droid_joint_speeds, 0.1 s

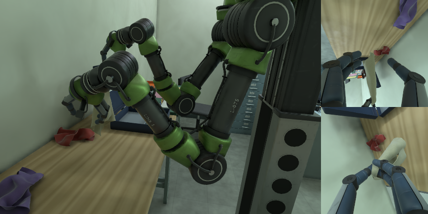R joints -35 31 123 -52 -89 -159, 595 -47 1247, 54 -19 -82, -77 27 -57, 0, tips 0 -3 145, 12 4 147, -12 5 147. L joints 19 7 136 29 -84 -161, 532 234 1130, 36 -50 -79, 93 26 26, 59, tips 0 39 146, 12 -38 147, -12 -38 147. Torso joints 662. Base. Camera 209 767 1356, 16 -94 -31, -98 -18 5

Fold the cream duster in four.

[0.00, -0.02, -0.01, 0.00, 0.02, 0.02, 1.00, 0.000, 0.000, 0.000, 0.000, 0.000, 0.000, 0.000, 0.000, 0.000, 0.00, -0.03, -0.01, 0.00, 0.03, -0.02, 0.53, 0.000, 0.000, 0.000, 0.000, 0.000, 0.000, 0.000, 0.000, 0.000, 0.007, 0.000, 0.000, 0.00]
